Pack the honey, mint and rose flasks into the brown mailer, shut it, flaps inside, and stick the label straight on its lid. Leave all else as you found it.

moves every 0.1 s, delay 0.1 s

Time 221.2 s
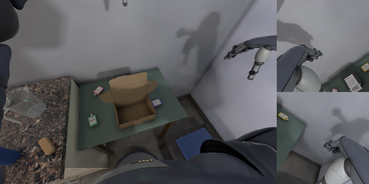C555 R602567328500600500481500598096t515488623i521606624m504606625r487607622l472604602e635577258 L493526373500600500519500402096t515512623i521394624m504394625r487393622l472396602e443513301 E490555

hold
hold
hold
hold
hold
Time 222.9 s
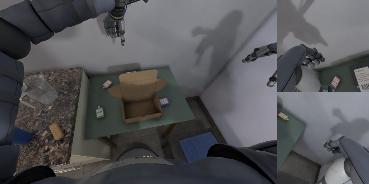C556 R609567321500600500488500599096t515488623i521606624m504606625r487607622l472604602e636577249 L478572377500600500546500411063t515491625i521413626m504412625r488412622l472411609e424533309 E494556

L475547502500490499500e486524499
L475547503500490499500e487524498
L475548503500490500500e488529497
L474548503501490500500
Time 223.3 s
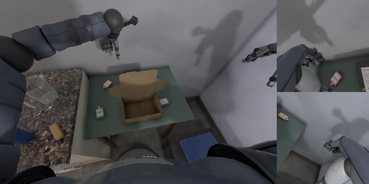C556 R609567321500600500488500599096t515488623i521606624m504606625r487607622l472604602e636577249 L466594378500600500560500420066t515493625i521413626m504413625r488412622l472411609e417544308 E494556

L475548503501491500500
L475548503501491499500
L476548502501491499500
L477548502501491500500e497521496
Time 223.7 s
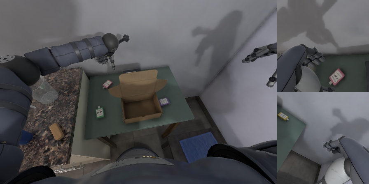C556 R609567321500600500488500599096t515488623i521606624m504606625r487607622l472604602e636577248 L456615379501600501570500429066t515493625i521413626m504413625r488412622l472411609e413557307 E494556

L478549502501491500500
L478549502501491499500
L479549502502491499500
L481547502502492499500
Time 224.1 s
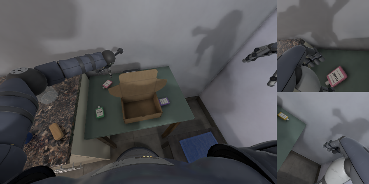C556 R609567321500600500488500599096t515488623i521606624m504606625r487607622l472604602e636577249 L446637380502600502579500439066t515493625i521413626m504413625r488412622l472411609e413567305 E494556

L486537501501494499500e506516497
L490524501501496500500
L496512500501498500500
L499504499
